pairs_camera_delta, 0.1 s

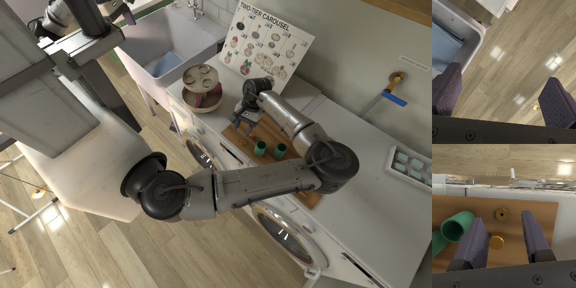R 105 -59 763, -18 71 68, -84 -47 27, 42. L -360 -447 756, 22 52 83, -35 83 -43, 94. Base. Camera 770, -2 -47 -88

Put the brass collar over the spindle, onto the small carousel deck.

R: position x=+7 y=+30 z=+37 rotation rx=-2.3 ry=-2.1 rz=-0.5 | L: position x=+0 y=+0 z=+0 | base forward=+0 left=+0 turn_left=+0.0
